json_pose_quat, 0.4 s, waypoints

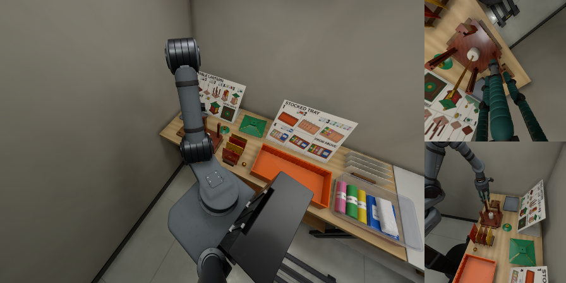R 452 -240 193, 1 -1 -100, -27 96 -1, 41. Camera -12 116 882, 37 -42 -83, -75 -67 0
{"arm": {"position": [0.452, -0.240, 0.193], "rotation": [0.005, -0.138, 0.990, -0.004], "gripper": 0.041}}

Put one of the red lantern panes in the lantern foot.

{"arm": {"position": [0.372, -0.240, 0.212], "rotation": [0.001, -0.432, 0.902, -0.003], "gripper": 0.024}}
